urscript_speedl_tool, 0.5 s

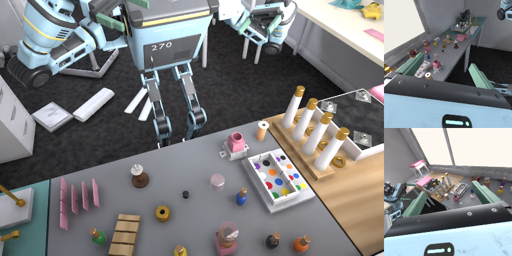R -162 273 647, 89 21 -40, -43 9 -90, 110. L 218 410 826, -58 26 -77, -69 35 64, 110. Base. Camera 737, -1 75 66, 100 2 0

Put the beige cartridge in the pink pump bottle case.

speedl(in_tool([0.000, 0.000, 0.000, 0.00, 0.00, 0.00]), a=5) # right
rq_move(0) # right
speedl(in_tool([0.000, 0.000, 0.000, 0.00, 0.00, 0.00]), a=5) # left
rq_move(0) # left
set_base([0.196, 0.078, 0.000])
